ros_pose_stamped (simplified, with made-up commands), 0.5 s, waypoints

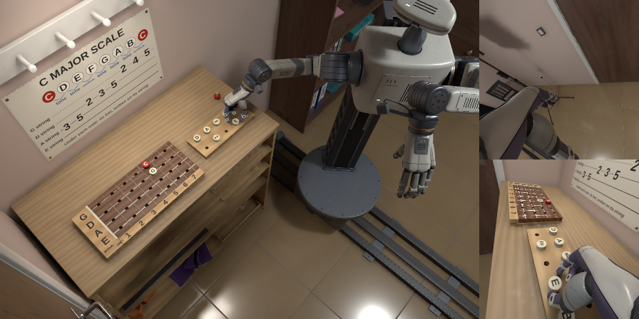R 103 -566 44, 39 7 -92, 17 -99 0, 20, tips 15 22 124, 15 72 125, 6 43 74, -10 40 66, -21 39 60. L 535 -104 431, 0 0 -100, -100 0 0, 96, tips 15 12 123, 21 -106 124, 4 -106 125, -13 -107 122, -28 -104 102. Base. Camera 1081 -513 1400, -51 -2 -86, -5 100 1
right_pose: {position: {x: 0.1027, y: -0.5655, z: 0.0443}, orientation: {x: -0.976, y: -0.082, z: -0.202, w: 0.018}}
right_gripper: {position: 0.0201}
right_thumb: {thumb_x: 0.0148, thumb_y: 0.0222, thumb_z: 0.1243}
right_index: {index_x: 0.0153, index_y: 0.0716, index_z: 0.1252}
right_middle: {middle_x: 0.0058, middle_y: 0.0431, middle_z: 0.0739}
right_ring: {ring_x: -0.0097, ring_y: 0.0405, ring_z: 0.0663}
right_little: {little_x: -0.0213, little_y: 0.0393, little_z: 0.0597}
left_pose: {position: {x: 0.5346, y: -0.1037, z: 0.4312}, orientation: {x: -0.707, y: 0.707, z: 0.000, w: 0.000}}
left_gripper: {position: 0.0960}
left_thumb: {thumb_x: 0.0150, thumb_y: 0.0120, thumb_z: 0.1231}
left_index: {index_x: 0.0211, index_y: -0.1056, index_z: 0.1242}
left_middle: {middle_x: 0.0040, middle_y: -0.1062, middle_z: 0.1253}
left_ring: {ring_x: -0.0126, ring_y: -0.1069, ring_z: 0.1215}
left_little: {little_x: -0.0282, little_y: -0.1044, little_z: 0.1022}
base: {forward: 0.0000, left: 0.0000, turn_left: 0.000}

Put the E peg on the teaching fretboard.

right_pose: {position: {x: 0.1033, y: -0.5647, z: 0.0403}, orientation: {x: -0.976, y: -0.082, z: -0.202, w: 0.017}}
right_gripper: {position: 0.0098}
right_thumb: {thumb_x: 0.0149, thumb_y: 0.0297, thumb_z: 0.1243}
right_index: {index_x: 0.0155, index_y: 0.0644, index_z: 0.1253}
right_middle: {middle_x: 0.0057, middle_y: 0.0432, middle_z: 0.0742}
right_ring: {ring_x: -0.0097, ring_y: 0.0401, ring_z: 0.0658}
right_little: {little_x: -0.0211, little_y: 0.0393, little_z: 0.0598}
left_pose: {position: {x: 0.5343, y: -0.1036, z: 0.4314}, orientation: {x: -0.707, y: 0.707, z: 0.000, w: 0.000}}
base: {forward: 0.0000, left: -0.0001, turn_left: 0.000}
